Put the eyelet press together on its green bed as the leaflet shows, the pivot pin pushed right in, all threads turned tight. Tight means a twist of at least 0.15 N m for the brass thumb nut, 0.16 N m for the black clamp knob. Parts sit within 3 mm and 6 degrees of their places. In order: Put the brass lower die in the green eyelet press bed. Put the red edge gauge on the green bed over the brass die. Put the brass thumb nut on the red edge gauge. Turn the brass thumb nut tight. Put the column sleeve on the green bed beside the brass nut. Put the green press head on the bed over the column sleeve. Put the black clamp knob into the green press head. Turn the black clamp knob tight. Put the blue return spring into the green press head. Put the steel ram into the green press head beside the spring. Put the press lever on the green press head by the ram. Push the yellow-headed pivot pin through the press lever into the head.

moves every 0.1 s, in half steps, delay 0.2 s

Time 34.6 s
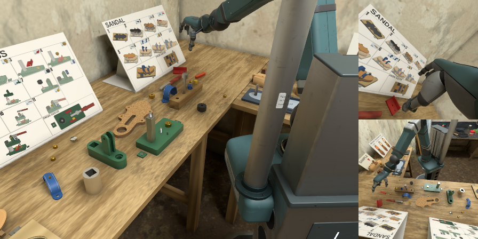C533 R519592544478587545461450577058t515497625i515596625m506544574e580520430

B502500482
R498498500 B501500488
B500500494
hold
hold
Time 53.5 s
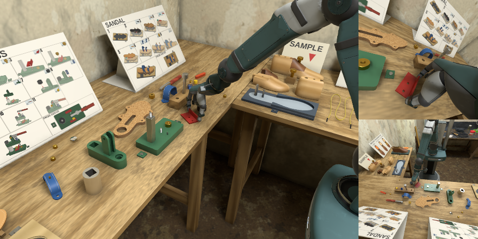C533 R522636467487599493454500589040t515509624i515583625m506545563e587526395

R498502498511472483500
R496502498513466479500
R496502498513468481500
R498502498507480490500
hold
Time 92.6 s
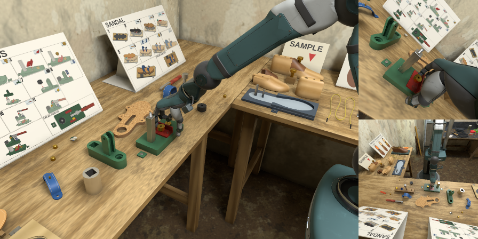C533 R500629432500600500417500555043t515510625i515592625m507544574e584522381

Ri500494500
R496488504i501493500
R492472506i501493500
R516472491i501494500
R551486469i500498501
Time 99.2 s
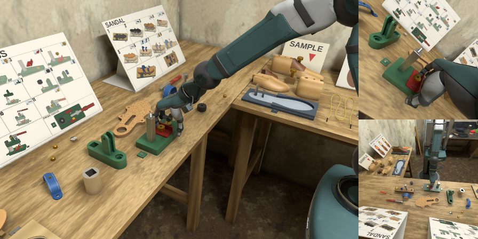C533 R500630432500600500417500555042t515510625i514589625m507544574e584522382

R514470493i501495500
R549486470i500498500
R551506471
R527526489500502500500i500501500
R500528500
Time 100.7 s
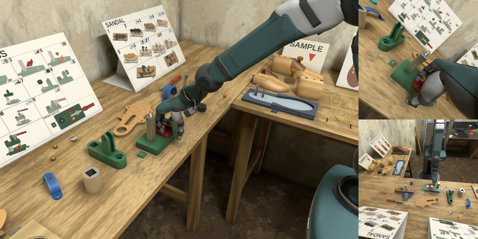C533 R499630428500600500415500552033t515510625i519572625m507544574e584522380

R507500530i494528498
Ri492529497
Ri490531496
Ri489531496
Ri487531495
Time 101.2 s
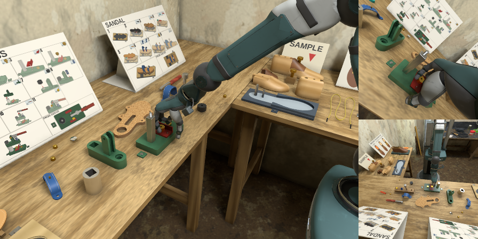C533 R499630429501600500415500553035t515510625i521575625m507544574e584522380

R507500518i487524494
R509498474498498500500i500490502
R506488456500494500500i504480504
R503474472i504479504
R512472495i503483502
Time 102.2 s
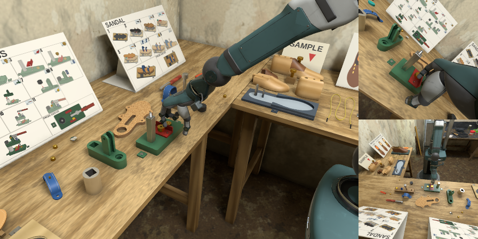C533 R506626428500600500417500555039t515510625i515583625m507544574e590519377

R484508499500498500500
R481506489500496500500
R475504485500494498500i501506500
R468502492500494498500i501509500
R466502504i501512501
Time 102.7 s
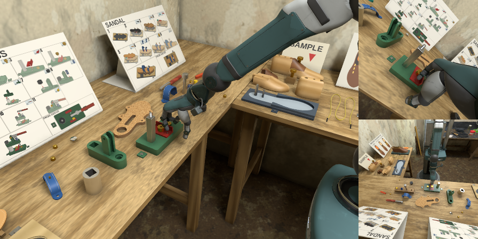C533 R504629427500600500416500554035t515510625i514577625m507544574e587520379

R473502517500500500500i500516501
R481502523500502500500i499519500
R489502519i498525500
R493502516i497530499
Ri497535499
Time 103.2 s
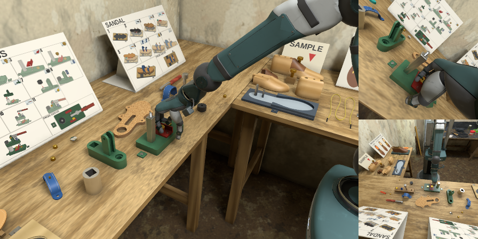C533 R499629428501600500415501553030t515510625i518567625m507544574e584522380

Ri496538497
R500500508t500512500i496509501
R515498489500500502500t501514500i497504501
R521490481t501505500i498497500
R517476481500498500500t501509498i500485497m500500497
R502474494502494498500t501515496i502479495
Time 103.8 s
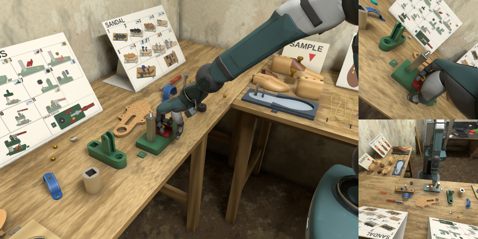C533 R502629426499600500415499552022t515520625i515572626m507544574e587520378

R483488515508488496500t499504500i499502500m500500501
R473498527512482493500t499499501
R470500532514480493500
R472500531516480493500
R474500531514482493500
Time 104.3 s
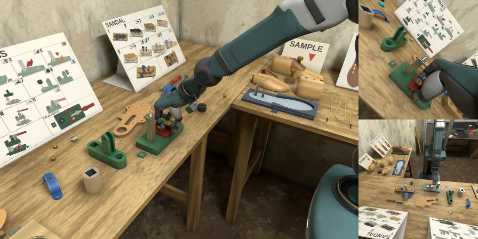C533 R498625429504600508409500541016t515525624i515568625m507544574e585521379

R479504525512486495500
R491514512
R498522502502498500500
R500520500
R500514500
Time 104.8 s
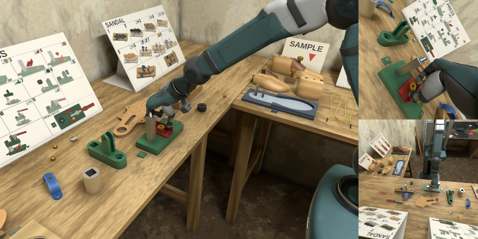C533 R494628435506598517405500532017t515524624i515569625m507544574e580524382

hold
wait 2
Rt500506500i500496500
hold
Rt500506500
R500500500500502500500t500501500i500496500
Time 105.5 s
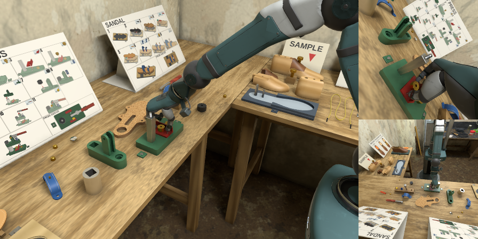C533 R494630435506598517405500532014t515526624i515568625m507544574e580525383

Ri500496500
R500500500498502500500t500502499i501500500
Rt501514496i502490497m500500498
R500500500498502500500t503526491i504479492m500500497
R500500502492512504500t504533487i505470487
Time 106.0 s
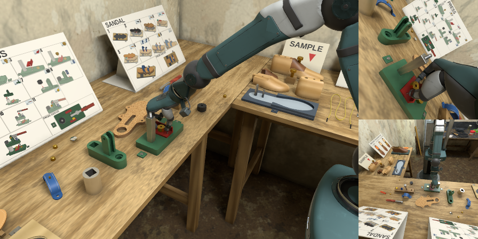C533 R494630435506599516406500533011t515528625i515565625m507544574e580525383

R500500504486522507500m500500497
R500498504484524507500t505528489i504475489m500500497
R502498504484524507500t507530488i504474489m500500497
Rt508531487i505473488m500500497
R500500502498506502500m500500497
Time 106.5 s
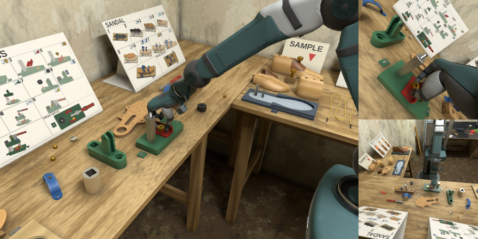C533 R494630435503600505412500547008t512530624i515563625m507544570e580525384

Rm500500497
R500500502500500500500
R500500502500502500500m500500497
R502500502494508502500
R502500504490516506500
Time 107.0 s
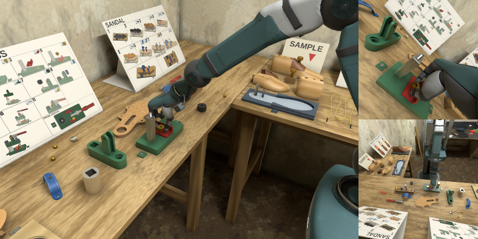C533 R494630435501600502414500552008t513530624i515563625m507544565e580525384

R502500504488520509500t508531487m500501498
R502500504488520509500
R502500504492514504500
Rt511531487
hold
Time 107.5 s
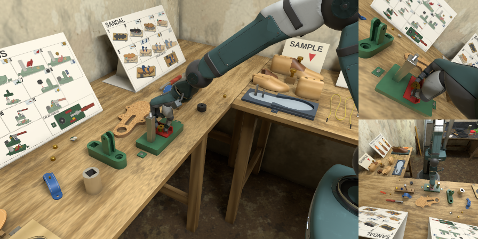C533 R494630435495600494422500563008t510531624i515563625m507545562e580525384

hold
R502500504496510504500
R504500504490518508500t513531487
R504500504489522511500
R504500506491520510500
R504500504494512506500
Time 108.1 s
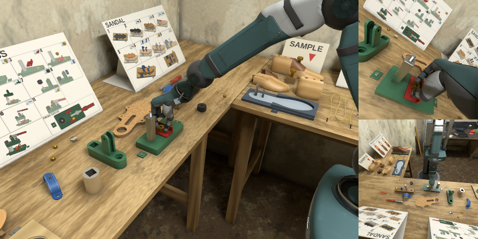C533 R494630435491599490428500569008t510531624i515563625m507545562e581524384

hold
Rt515531487
hold
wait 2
R504500506
hold
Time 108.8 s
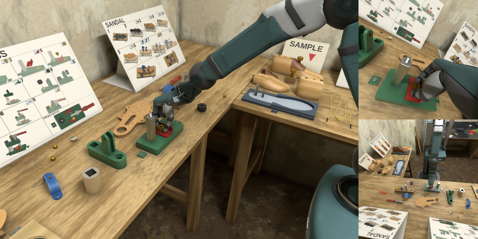C533 R494630435486598487433500574008t510531624i515563625m507545562e581524384

R504500506t515531486
hold
hold
R502500504506492496500t511524491i503480492
R500498502511480489500t504508498i501493498
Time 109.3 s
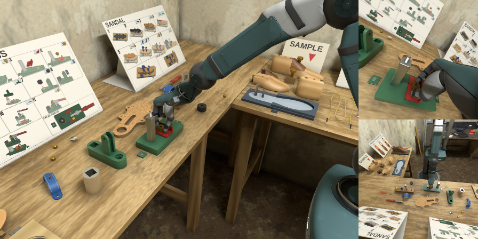C533 R494630435486598487433500574008t512531624i515563625m507545562e581524384

R500498502513474487500t499499500i500501500
R500500502515474487500t499497500i500503500
R500500500515472487500t499495500i500505500
R498500498515474489500
R498500498510484494500i500501500
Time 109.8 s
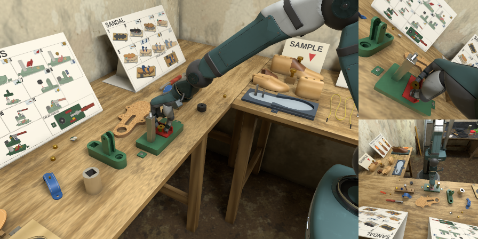C533 R494630435499600499418500557012t513528624i515567625m507545562e580525384

R500500500t498496500i500499500
Rt497496500
Rt499496500m500499502
Rt502499500i500501500m500499506
Rm499500507
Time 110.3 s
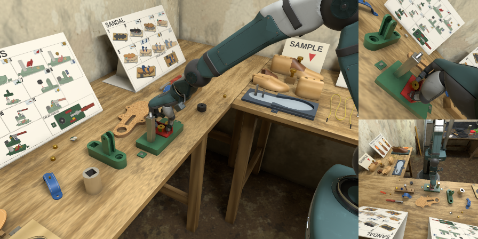C533 R494630435502600503414500551017t511524624i515567625m507545563e580525384

R500498498t503501501i500502501m499501507
R498498496m500500503
R498500498m500500502
Rt501500500m500500502
hold
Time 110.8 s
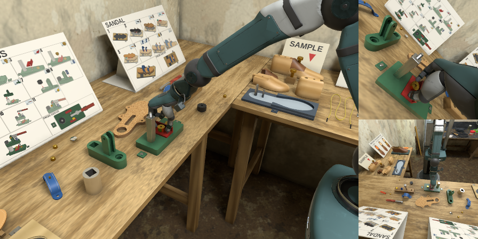C533 R494630435502600503414500550018t514524625i515570626m506544570e580525384

Rm500500502
R500500500504496500500m500500502
R500500498510484496500
R500500496516476493500
R498500496518472491500m500500501
R498500496516478493500
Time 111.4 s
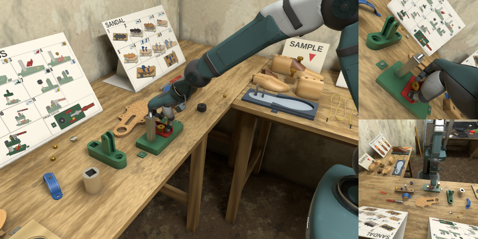C533 R494630435504600508410500544018t515524624i515570626m506544573e580525383

R500500498508488498500
hold
R500500500
hold
Rt500505500i500493500
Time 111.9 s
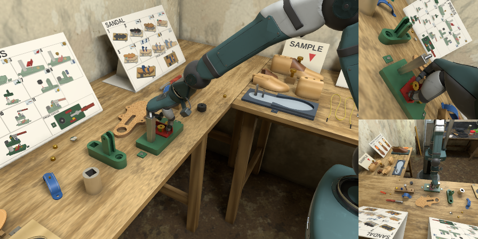C533 R494630435506598517405500531018t515524624i515570626m506544574e580525383

hold
Rt500505500i500493500
R500500500498502500500t500505500i500493500
Rt501510497i502488496m500500499
Rt502521493i504477491m500500497
Rt504532487i507468484
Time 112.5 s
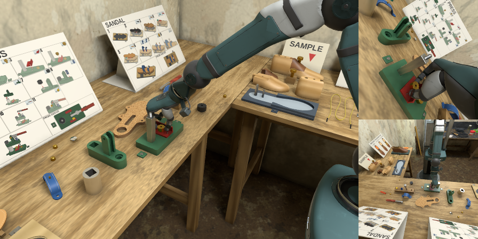C533 R494629435506599516405500532010t515528624i515563626m506544574e580525383

R502500500498502500500i506469485m500500497
R502500500496506502500t504532487i506468485m500500497
R502498502490516504500m500500497
R502498504484524507500m500500497
R502500506482526507500
R502500504486520507500t508531487m500500497
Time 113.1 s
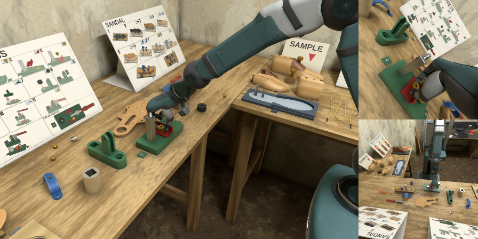C533 R494630435504599511408500540009t513529624i515562626m506544569e580525383

hold
R502498502498504500500
Ri506469485m500500497
R502500502
R502500500498504502500
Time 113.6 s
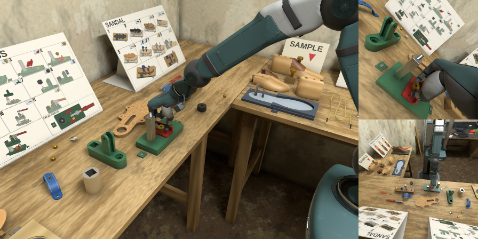C533 R494630435502600502414500551008t511530624i516562626m507544566e580525384

R502500502492512504500t510531487m500501499
R504500504488518507500
R504500504488522509500
R504500502490518506500
hold
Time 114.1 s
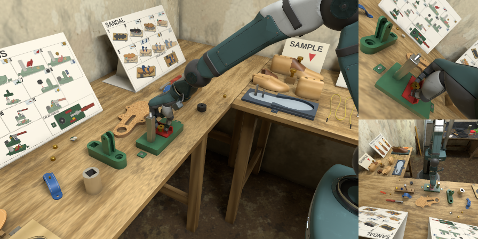C533 R494630435498600497419500559009t511529624i515562625m507545563e580525384

R502500502
Rt512531487i506469486
hold
R504500502498506502500
R504500502492514506500
R504500504490520508500
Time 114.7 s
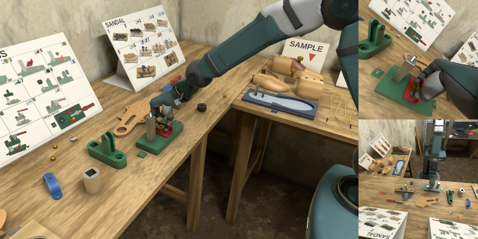C533 R494630435495600494423500563009t512530624i516562626m507545563e580525384

R504500504489522511500
R504500504490518508500t513531487
hold
hold
R502500502506490494500t512526490i504475489
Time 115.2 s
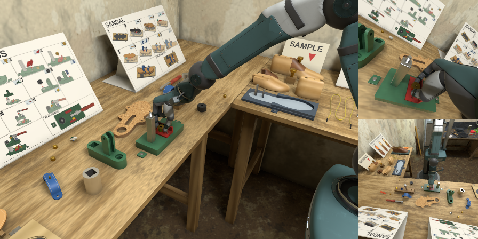C533 R494630435486598487433500574008t511530624i516562626m507545563e581524384

R500500500511478489500t505510498i501490497
R500500500515474487500t500499500i501501500
R500500500515474487500t499497500i501503500
R500500500515474487500t499495500i500504500
R498500498515474489500t501494500i500507500m500499504
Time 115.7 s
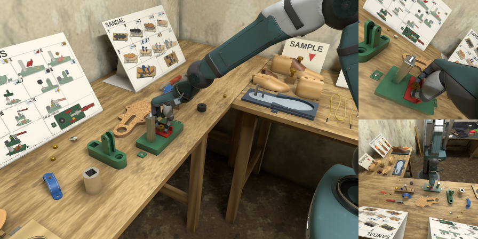C533 R494630435495600494422500563011t512528624i516564626m507545563e580525384

R500500498510484494500t502493500i499506499m500498507
Rt503493501i499503500m500498507
Rt503493501i499500500m500499507
Rt503493501
R502500498t502486501i500505500
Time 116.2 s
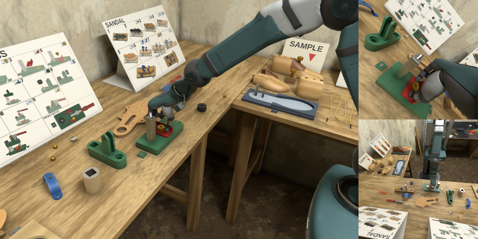C533 R494630435502600503414500550016t514526623i515571625m507543570e580525384

R508492496496506502500t500484500i500514500m499501502
R515484489494510504500t499489500
R514480491t499495500
R508478496
R516484491
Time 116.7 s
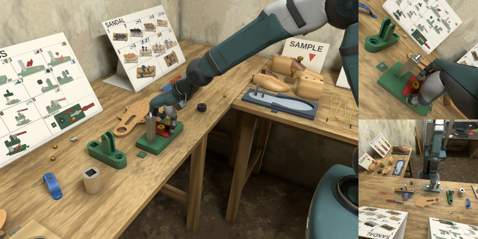C533 R496627433500600500416500554039t516509624i515583626m506544574e583523382

R527490485
R543494480500502500500
R551500479
R537516486
R516530497
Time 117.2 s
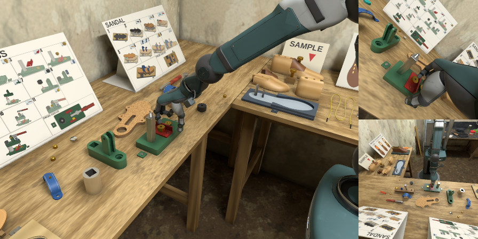C533 R503624430500600500416500555040t515509624i515584626m506544574e590519377

R496528502
R486514501
R482504493500496500500
R477502485
R469502488500494500500i502507500
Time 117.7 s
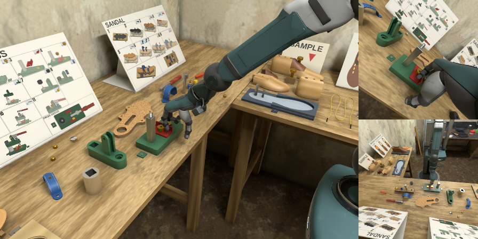C533 R506629429500600500416500555038t515509624i514580626m506544574e588520379

R464502498i502510500
R469502512i501513500
R477500523500502500500i500517500
R494500530500504500500i498521499
R502500534500506500500i498526499
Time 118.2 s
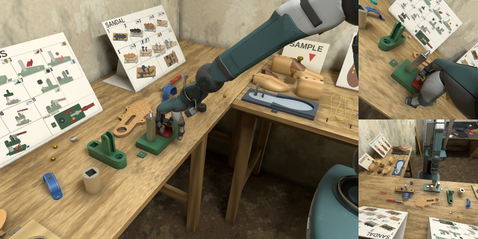C533 R500629427500600500415500552033t515509624i518571625m506544574e584522380

R504500532i497530499
R503500530i495534498
R502500530498506502500i493537497
Ri491539496
Ri490541495
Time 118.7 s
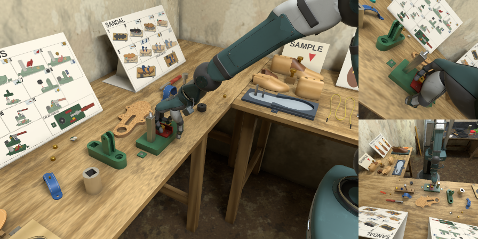C533 R500629428501600500415500553032t515509625i522570624m506544574e584522380

Ri488543494
Ri487545492
R505498518500504502500i486546490
R512496491500500502500i485545490
R511484485498500502500i486541489
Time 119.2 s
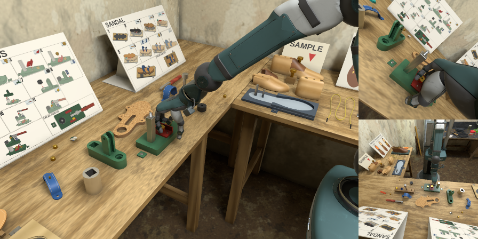C533 R500629427501600500415500553034t515509625i520574626m506544574e585521379

R508472494498502500500i487520490
R514472505500504500500i502480506
R527488523500508500500i505470509
R529508525500508500500i505471508
R519526515
